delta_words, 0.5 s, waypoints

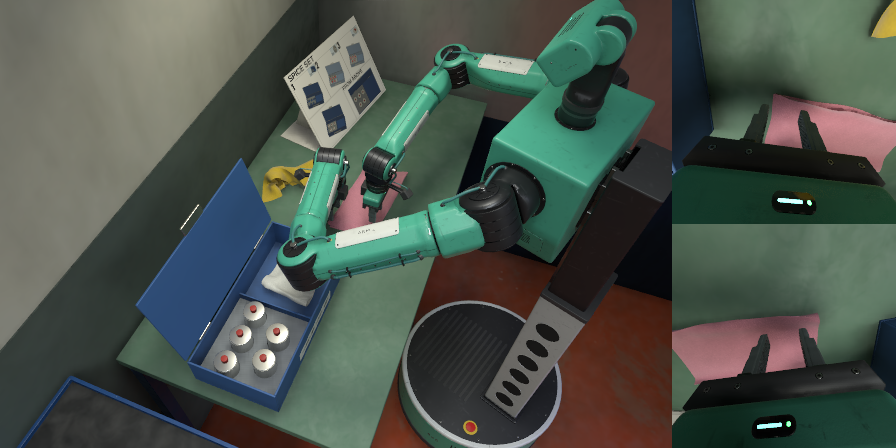R 109 1219 1010, 0 100 3, -39 2 -92, 42. L -16 1223 1022, 3 100 1, 37 -2 93, 42. Base. Camera 2135, -1 78 62, 100 1 0

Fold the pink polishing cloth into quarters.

R left 17 down 24 near 33 tipaway 1 ccw 2 L right 3 down 20 near 2 tipaway 1 B500500500
